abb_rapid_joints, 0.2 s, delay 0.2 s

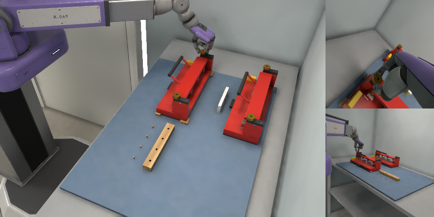R joints -42 86 139 -18 -54 33, 606 468 127, -2 1 -100, 96 28 -1, 2, tips 12 31 121, 19 64 123, 7 32 76, -8 29 69, -16 30 60. Torso joints 668. Base. Camera 944 -554 820, -33 64 -69, 89 46 0
MoveAbsJ [-42.5,86.5,139.4,-17.8,-54.1,32.6], vmax, fine, tool0;
g_MoveTo 2.3;
Set_thumb [11.8,30.6,120.8];
Set_index [19.1,63.8,122.8];
Set_middle [6.7,31.8,75.7];
Set_ring [-7.9,28.7,68.6];
Set_little [-16.5,30.3,59.7];
Set_torso [668.1];
Set_base [0.0,0.0,0.0];

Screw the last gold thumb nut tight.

MoveAbsJ [-48.6,86.9,212.6,-36.3,-84.1,87.3], vmax, fine, tool0;
g_MoveTo 0.0;
Set_thumb [19.6,43.8,116.5];
Set_index [18.0,46.7,118.2];
Set_middle [6.7,31.6,71.4];
Set_ring [-7.8,28.3,63.6];
Set_little [-16.1,30.2,58.2];
Set_base [-0.2,-0.1,0.0];
